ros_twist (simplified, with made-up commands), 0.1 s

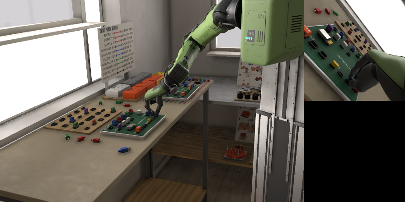R 255 -421 43, -13 -19 -97, 65 -76 6, 0, tips 15 38 124, 23 54 126, 6 52 125, -10 43 56. Base. Camera 1061 755 545, -54 -79 -30, -82 57 -4

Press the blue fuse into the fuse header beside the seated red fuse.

twist: {linear: {x: 0.000, y: 0.000, z: 0.000}, angular: {x: 0.00, y: 0.00, z: 0.00}}
gripper: {position: 0.000}
thumb: {thumb_x: 0.000, thumb_y: 0.000, thumb_z: 0.000}
index: {index_x: 0.000, index_y: 0.000, index_z: 0.000}
middle: {middle_x: 0.000, middle_y: 0.000, middle_z: 0.000}
ring: {ring_x: 0.000, ring_y: 0.000, ring_z: 0.000}
cmd_vel: {linear: {x: 0.000, y: 0.000}, angular: {z: 0.00}}
